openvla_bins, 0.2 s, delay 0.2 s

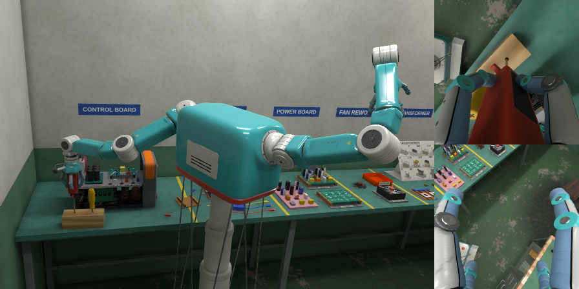R 602 -148 1269, 39 57 72, 30 66 -69, 126, tips 0 -73 123, 72 0 123, 0 72 123, -72 0 123. L -690 198 1731, -8 95 31, -97 -1 -23, 35, tips 0 23 122, 24 0 122, 0 -25 122, -25 0 122. Base. Camera 1011, 8 -94 -32

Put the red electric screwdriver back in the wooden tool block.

128 128 128 128 128 128 255 128 128 128 128 128 128 128 128 128 128 128 128 127 145 133 128 128 128 40 128 128 128 128 128 128 128 128 128 128 128 128 128 128 128
